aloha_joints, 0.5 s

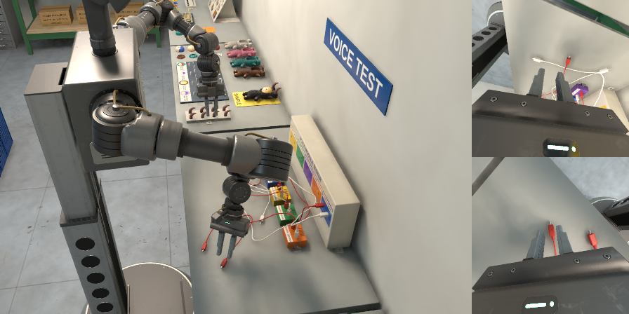R joints 80 16 -131 110 -74 -6 128, 324 -274 48, -26 -39 -88, -84 54 0, 24. L joints 93 71 -119 114 -53 6 43, 391 390 152, -2 -34 -94, 100 4 -3, 24. Torso joints 845. Base. Camera 181 -1137 1086, 16 78 -60, 98 -20 0
[1.627, 1.236, -2.085, 1.990, -0.922, 0.113, 0.751, 0.22, 1.398, 0.278, -2.292, 1.916, -1.286, -0.112, 2.236, 0.22, 0.845, 0.000, 0.000, 0.000]

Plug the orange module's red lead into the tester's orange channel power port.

[1.626, 1.236, -2.085, 1.989, -0.922, 0.114, 0.751, 0.22, 1.354, 0.270, -2.302, 1.850, -1.268, -0.128, 2.208, 0.22, 0.845, 0.000, 0.000, 0.001]
